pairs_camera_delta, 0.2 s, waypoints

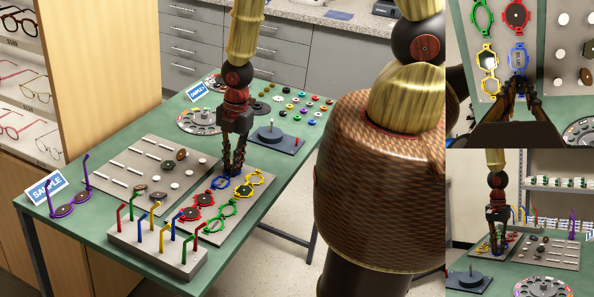R 27 42 1246, -3 83 56, -87 -30 40, 20. Base. Camera 754, 3 -83 -55

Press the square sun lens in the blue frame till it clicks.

position x=+1 y=+10 z=+7 rotation rx=+0.0 ry=+0.4 rz=+0.2 | base forward=+0 left=+0 turn_left=+0.0
